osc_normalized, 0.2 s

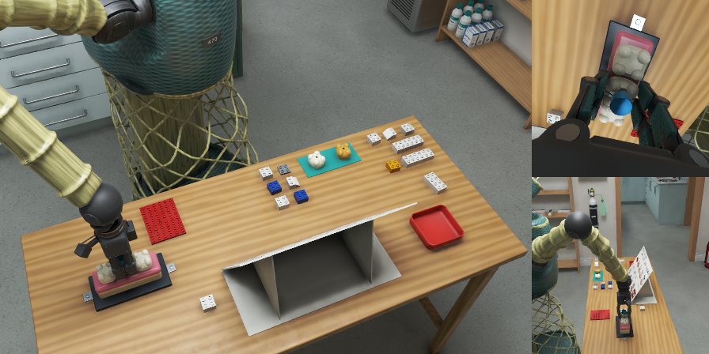R 496 -503 102, 0 0 -100, -95 30 0, 45. Base. Camera 1195 -675 1204, -48 42 -77, 65 76 1

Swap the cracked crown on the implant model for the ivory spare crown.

[-0.002, 0.005, 0.005, 0.000, 0.000, 0.000, 0.35, 0.000, 0.000, 0.000]
